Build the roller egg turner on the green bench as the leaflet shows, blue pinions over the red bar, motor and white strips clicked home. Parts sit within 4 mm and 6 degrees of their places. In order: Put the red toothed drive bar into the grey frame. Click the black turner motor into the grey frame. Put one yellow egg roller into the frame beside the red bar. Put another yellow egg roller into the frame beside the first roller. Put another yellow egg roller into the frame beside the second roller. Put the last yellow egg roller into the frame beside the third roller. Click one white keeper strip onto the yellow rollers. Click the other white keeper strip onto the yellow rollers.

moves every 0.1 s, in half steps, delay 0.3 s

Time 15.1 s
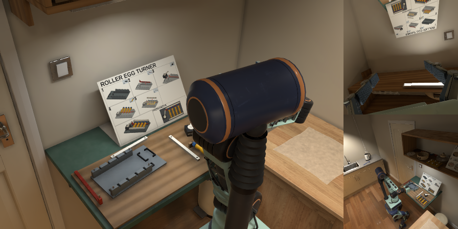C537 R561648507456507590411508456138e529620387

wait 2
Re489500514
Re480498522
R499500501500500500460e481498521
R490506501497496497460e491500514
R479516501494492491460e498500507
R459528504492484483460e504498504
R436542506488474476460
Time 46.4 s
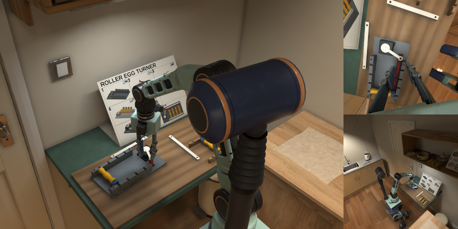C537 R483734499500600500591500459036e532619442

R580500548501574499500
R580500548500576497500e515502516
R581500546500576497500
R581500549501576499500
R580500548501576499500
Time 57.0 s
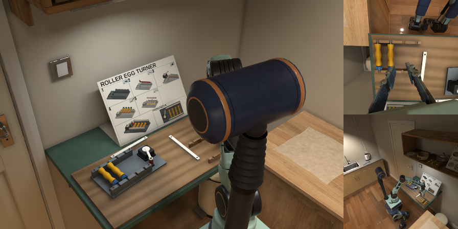C537 R548735539500600499439499421035e541626459

R506524503501506499500
R500508500
hold
hold
R500518500e506502506
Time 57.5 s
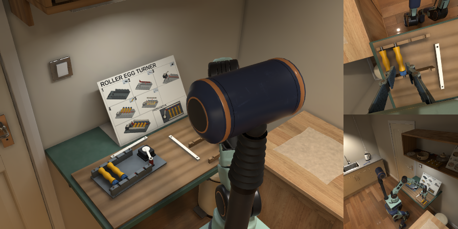C537 R555742543501600499423500437035e541631466

R499536499
R500542500
R499536501500498500476
R500522500
R500510500
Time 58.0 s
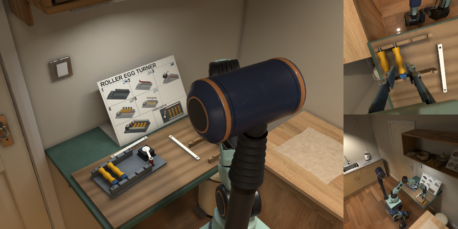C537 R555747543501600499423500436035e542631468

hold
hold
hold
hold
hold
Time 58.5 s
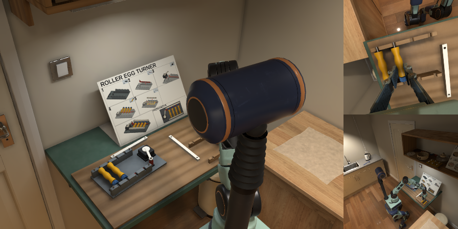C537 R555751543501600499423500436020e542633470

R501482499
R499462499
R492438497500492500500
R482428490500482500500
R468444481500468500500
R451472473500452500500
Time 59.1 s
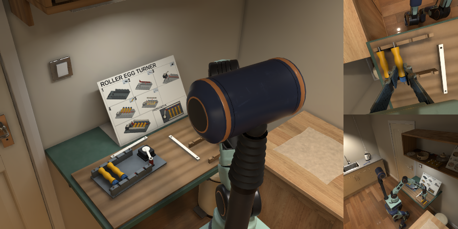C537 R555745542501600500424500435019e542632468

R437490467499438499500
R430496462497430500500
R427500459499428501500
R427502459499428501500
R427500459499428501500
